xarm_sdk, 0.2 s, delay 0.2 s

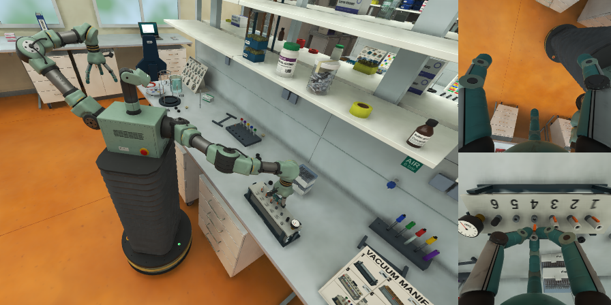R -163 -781 1058, 5 -8 -100, 99 9 5, 7, tips 0 -12 146, 10 5 145, -10 5 145. L 319 319 1366, 0 0 -100, 0 -100 0, 142, tips 0 82 147, 71 -41 147, -71 -41 147. Base. Camera -843 -486 1903, 77 0 -64, 9 -99 11
right.set_servo_cartesian([-163.3, -781.0, 1058.3, 177.4, 5.0, 95.1])
right.set_gripper_position(40)
right.move_thumb(0.0, -12.3, 145.9)
right.move_index(9.7, 4.8, 145.4)
right.move_middle(-9.5, 5.2, 145.1)
left.set_servo_cartesian([318.9, 319.4, 1366.2, 180.0, 0.0, 0.1])
left.set_gripper_position(850)
left.move_thumb(0.0, 82.0, 146.6)
left.move_index(71.1, -41.0, 146.5)
left.move_middle(-71.1, -41.0, 146.5)
base.move(0.0, 0.0, 0.0)

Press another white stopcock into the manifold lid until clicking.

right.set_servo_cartesian([-163.3, -779.1, 1054.8, 179.3, 5.6, 101.7])
right.set_gripper_position(110)
right.move_thumb(0.0, 12.9, 129.0)
right.move_index(-13.5, -13.8, 125.5)
right.move_middle(13.6, -13.5, 125.1)
left.set_servo_cartesian([318.9, 319.6, 1366.2, 180.0, 0.1, 0.1])
